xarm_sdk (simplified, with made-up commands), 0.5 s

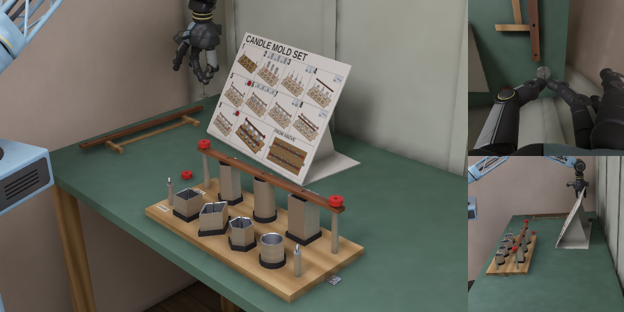R 944 17 107, 5 10 -99, 40 91 11, 0, tips 0 -13 176, 30 106 170, 0 10 178, -30 106 171. Base. Camera -624 -1020 719, 77 47 -43, 50 -87 -5
arm.set_servo_cartesian([943.5, 17.5, 107.1, 173.6, 0.4, 156.3])
arm.set_gripper_position(0)
arm.move_thumb(0.0, -12.7, 175.5)
arm.move_index(30.3, 106.4, 170.0)
arm.move_middle(0.0, 10.3, 177.8)
arm.move_ring(-30.3, 105.8, 170.6)
base.move(0.0, 0.0, 0.0)

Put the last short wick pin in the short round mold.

arm.set_servo_cartesian([812.3, -20.3, 141.5, 174.0, 0.2, 155.1])
arm.move_thumb(0.0, -9.8, 174.5)
arm.move_index(30.3, 106.1, 170.2)
arm.move_middle(0.0, 5.6, 176.1)
arm.move_ring(-30.3, 105.8, 170.2)
base.move(0.1, 0.0, 0.0)
